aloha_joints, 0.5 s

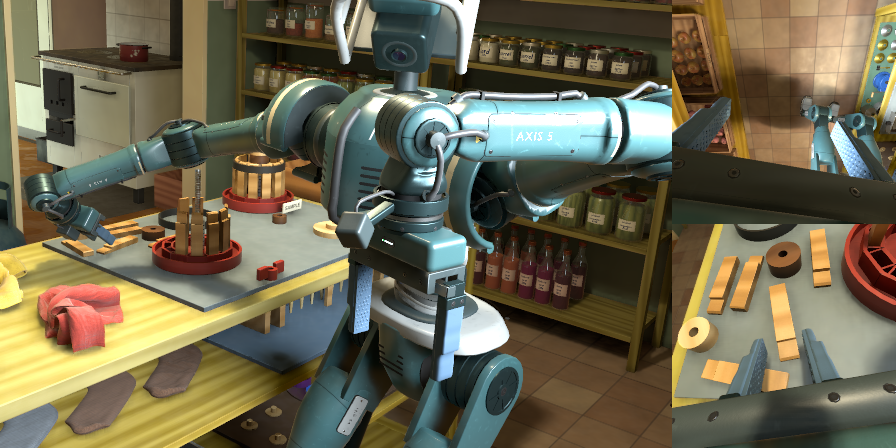R joints 42 71 -58 54 -128 107 135, 245 -704 850, -70 -31 -64, -41 91 0, 40. L joints -20 117 26 96 115 -91 17, 410 430 1100, 0 0 -100, 0 -100 0, 110. Torso joints 389. Base. Camera 928 970 1446, -60 -75 -29, -79 61 6
[-0.356, 2.036, 0.461, 1.684, 2.009, -1.584, 0.305, 1.00, 0.729, 1.243, -1.006, 0.936, -2.235, 1.867, 2.362, 0.36, 0.389, 0.000, 0.000, 0.000]

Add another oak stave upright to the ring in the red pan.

[-0.356, 2.036, 0.461, 1.684, 2.009, -1.584, 0.305, 1.00, 0.717, 1.213, -1.012, 0.897, -2.238, 1.837, 2.366, 0.36, 0.389, 0.000, 0.000, 0.000]
